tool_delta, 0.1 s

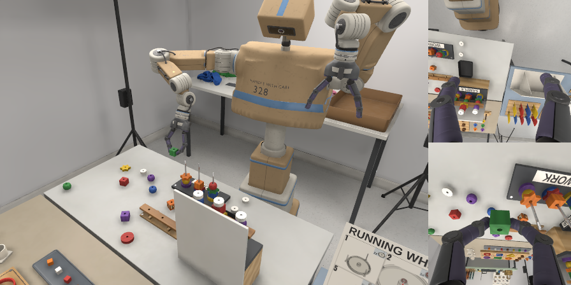R -169 675 1115, -22 90 -38, 86 -1 -51, 24, tips 0 -21 145, 0 20 146. L 367 346 828, -1 100 -2, 90 0 -44, 126, tips 0 75 146, 0 -74 147. Base. Camera 1630, 1 49 87, 100 -1 0

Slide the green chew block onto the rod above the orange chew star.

R476537476504501508485t500513495i500480492 L500500500 B500500500
